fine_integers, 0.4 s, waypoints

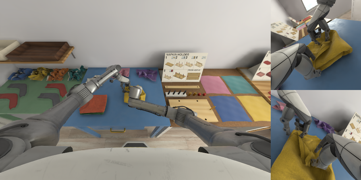R 589 -5 816, 2 6 -100, 94 -33 0, 14, tips 15 29 134, 17 73 136, 7 47 80, -11 44 71. L 662 92 807, -14 -1 -99, -1 100 -1, 16, tips 15 -28 134, 17 -72 135, 7 -47 80, -11 -43 71. Base. Head 0 54. Camera 130 1 1529, 58 0 -81, 0 -100 0
58912,-544,81576,-25343,-17909,-781,1415,1510,2947,13401,1650,7303,13556,706,4661,8025,-1074,4376,7121,66179,9220,80666,94,-30000,88,1566,1481,-2770,13400,1651,-7243,13545,663,-4668,8000,-1067,-4302,7099,0,0,0,14,9432

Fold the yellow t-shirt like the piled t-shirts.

58989,-451,81448,-25343,-17907,-786,819,1593,3585,13277,1731,6589,13408,707,4729,7899,-1074,4344,7058,66230,9145,80731,93,-29999,82,869,1568,-3293,13397,1647,-6692,13508,604,-4695,8012,-1068,-4358,7063,1,2,3,5,9432
